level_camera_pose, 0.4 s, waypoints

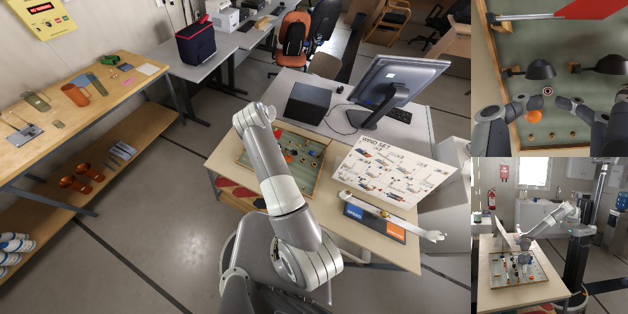R 175 878 652, 2 100 -1, 82 -2 -57, 18, tips 0 -22 157, 30 124 158, 0 19 160, -30 124 157. Base. Camera 925, 0 85 53, 100 0 0
R544719413502600499582498443018t500500500i500500500m500500500r500500500 B500500500

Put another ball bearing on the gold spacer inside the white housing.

R543727414502600499582498443018r500500501
